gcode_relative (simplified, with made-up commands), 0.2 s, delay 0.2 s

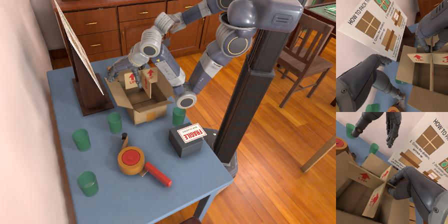R 449 109 226, 5 5 -100, 84 54 7, 0, tips 15 38 124, 24 52 126, 6 53 125, -10 43 56, -22 42 51. L 458 266 273, 0 0 -100, -97 26 0, 96, tips 15 12 123, 21 -106 124, 4 -106 125, -13 -107 122, -28 -104 102. Base. Camera 223 934 825, 6 -69 -72, -99 -15 7

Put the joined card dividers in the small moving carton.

T1 G91 G1 X-0.4 Y0.7 Z-0.4
